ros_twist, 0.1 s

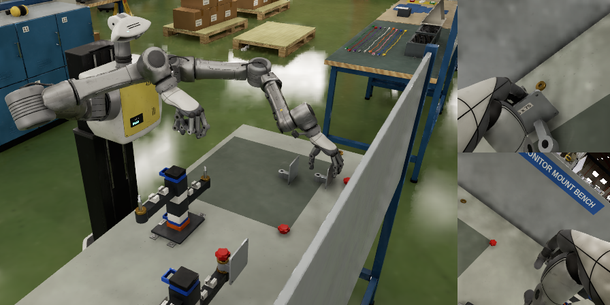R 564 -278 354, 0 -1 -100, 100 0 0, 22, tips 15 24 122, 17 78 123, 7 47 80, -11 43 71. L 827 219 55, 0 0 -100, -100 -3 0, 77, tips 11 -4 134, 25 -98 135, 6 -97 135, -11 -98 131. Base. Camera 1228 -1190 940, -44 75 -50, 86 51 1

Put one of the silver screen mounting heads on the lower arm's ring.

right_twist: {linear: {x: 0.000, y: 0.000, z: 0.000}, angular: {x: 0.00, y: 0.00, z: 0.00}}
right_gripper: {position: 0.022}
right_thumb: {thumb_x: 0.000, thumb_y: 0.000, thumb_z: 0.000}
right_index: {index_x: 0.000, index_y: 0.000, index_z: 0.000}
right_middle: {middle_x: 0.000, middle_y: 0.000, middle_z: 0.000}
right_ring: {ring_x: 0.000, ring_y: 0.000, ring_z: 0.000}
left_twist: {linear: {x: 0.001, y: -0.004, z: -0.034}, angular: {x: 0.00, y: 0.00, z: 0.00}}
left_gripper: {position: 0.077}
left_thumb: {thumb_x: 0.000, thumb_y: 0.000, thumb_z: 0.000}
left_index: {index_x: 0.000, index_y: 0.000, index_z: 0.000}
left_middle: {middle_x: 0.000, middle_y: 0.000, middle_z: 0.000}
left_ring: {ring_x: 0.000, ring_y: 0.000, ring_z: 0.000}
cmd_vel: {linear: {x: 0.000, y: 0.000}, angular: {z: 0.00}}
